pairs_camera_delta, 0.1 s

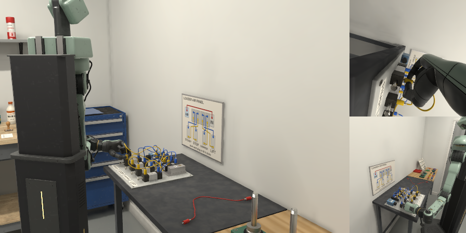R -270 235 1938, 78 44 -46, 60 -29 74, 0, tips 20 44 128, 24 70 130, 8 55 76, -13 52 68. Base. Camera 651, 0 -98 -19

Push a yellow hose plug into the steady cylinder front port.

position x=+1 y=+12 z=+1 rotation rx=-0.5 ry=+0.0 rz=+0.2 grip=+1 thumb thumb_x=+5 thumb_y=+18 thumb_z=-10 index index_x=+4 index_y=-18 index_z=-10 middle middle_x=+0 middle_y=+0 middle_z=+0 ring ring_x=+0 ring_y=+0 ring_z=+0 | base forward=+0 left=+0 turn_left=+0.0
